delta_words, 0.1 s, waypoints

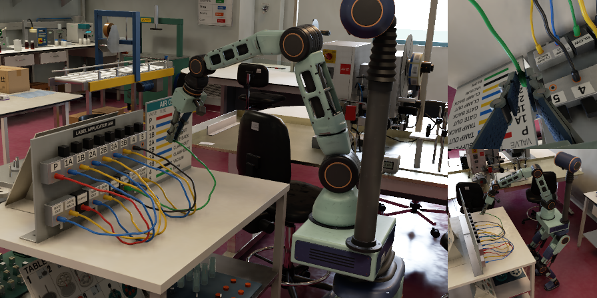R -154 448 1829, -34 88 32, -66 1 -75, 13. Base. Camera 678, 1 26 97, 100 -3 0

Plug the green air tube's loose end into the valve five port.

R left 23 down 7 near 4 ccw 5 tipleft 1 close 13 B500500500
